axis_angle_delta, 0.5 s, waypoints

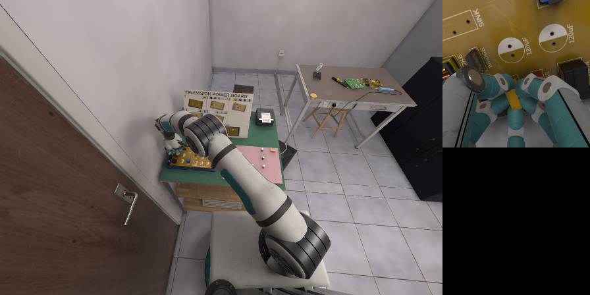R 586 450 57, 4 0 -100, -23 97 -1, 15, tips 0 -18 146, 9 -3 146, 5 8 146, -12 16 145, -12 -4 146. Base. Camera 15 189 896, 58 -1 -82, -2 -100 0

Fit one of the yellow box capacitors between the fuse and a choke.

position: 0.0 0.0 -0.9; gripper: 0.0; thumb: -0.1 2.0 -1.3; index: -2.4 0.7 -1.9; middle: -1.6 -2.1 -1.9; ring: 1.3 -2.5 -1.8; little: 3.3 1.0 -2.8
base: 0.0 0.0 0.0
